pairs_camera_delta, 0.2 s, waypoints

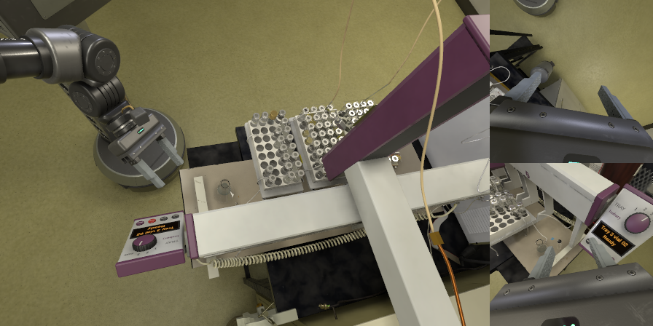R -173 18 587, 54 74 40, -38 64 -67, 66. L 164 -655 799, -12 36 92, 54 -76 37, 110. Camera 1769, 12 -36 -92

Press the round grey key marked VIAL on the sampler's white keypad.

R: position x=-1 y=-5 z=-3 rotation rx=+0.0 ry=-0.1 rz=+0.3 | L: position x=+0 y=+2 z=-1 rotation rx=+0.1 ry=+0.0 rz=+0.0
